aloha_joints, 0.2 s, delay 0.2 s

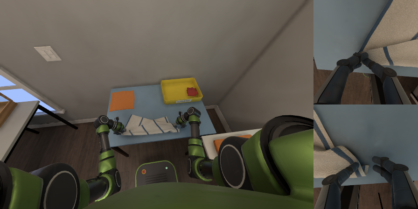R joints 17 -2 93 39 -101 78, 432 -257 811, 0 -1 -100, -1 -100 1, 30, tips 0 -24 145, 12 23 147, -12 23 147. L joints 14 -3 98 40 -103 82, 436 238 841, 1 0 -100, 0 -100 0, 0, tips 0 0 144, 12 -2 148, -12 -16 145. Torso joints 704. Base. Head -8 56. Camera 103 -10 1698, 55 -8 -83, -14 -99 0
[0.248, -0.049, 1.714, 0.700, -1.795, 1.437, 0.00, 0.000, 0.000, 0.144, 0.012, -0.002, 0.148, -0.012, -0.016, 0.145, 0.292, -0.039, 1.620, 0.673, -1.758, 1.357, 0.24, 0.000, -0.024, 0.145, 0.012, 0.023, 0.147, -0.012, 0.023, 0.147, 0.704, 0.000, 0.000, 0.000, -0.138, 0.978]

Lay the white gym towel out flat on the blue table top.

[0.248, -0.047, 1.711, 0.700, -1.795, 1.437, 0.00, 0.000, -0.008, 0.139, 0.012, 0.010, 0.142, -0.012, -0.014, 0.144, 0.149, 0.040, 1.633, 0.684, -1.774, 1.485, 0.26, 0.000, -0.025, 0.146, 0.012, 0.023, 0.147, -0.012, 0.024, 0.147, 0.704, 0.000, 0.000, 0.000, -0.139, 0.978]
